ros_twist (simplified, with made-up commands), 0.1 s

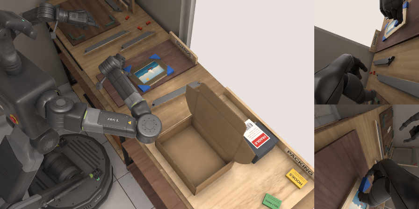R 438 -159 59, 58 -25 -78, 23 96 -15, 24, tips 15 19 124, 15 73 125, 7 44 67, -10 42 59, -21 41 53. L 491 117 134, 58 -3 -81, -44 83 -34, 34, tips 15 -13 124, 15 -81 125, 6 -43 75, -10 -40 66, -22 -39 59. Base. Camera -170 -875 1158, 42 36 -83, 65 -76 0

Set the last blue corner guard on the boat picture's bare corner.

right_twist: {linear: {x: 0.000, y: 0.004, z: -0.039}, angular: {x: -0.10, y: -0.08, z: 0.00}}
right_gripper: {position: 0.009}
right_thumb: {thumb_x: 0.000, thumb_y: 0.000, thumb_z: 0.000}
right_index: {index_x: 0.000, index_y: 0.000, index_z: 0.000}
right_middle: {middle_x: 0.000, middle_y: 0.000, middle_z: 0.000}
right_ring: {ring_x: 0.000, ring_y: 0.000, ring_z: 0.000}
right_little: {little_x: 0.000, little_y: 0.000, little_z: 0.000}
left_twist: {linear: {x: 0.044, y: -0.094, z: -0.021}, angular: {x: 0.16, y: 0.14, z: -0.13}}
left_gripper: {position: 0.034}
left_thumb: {thumb_x: 0.000, thumb_y: 0.000, thumb_z: 0.000}
left_index: {index_x: 0.000, index_y: 0.000, index_z: 0.000}
left_middle: {middle_x: 0.000, middle_y: 0.000, middle_z: 0.000}
left_ring: {ring_x: 0.000, ring_y: 0.000, ring_z: 0.000}
left_little: {little_x: 0.000, little_y: 0.000, little_z: 0.000}
cmd_vel: {linear: {x: 0.000, y: 0.000}, angular: {z: 0.00}}
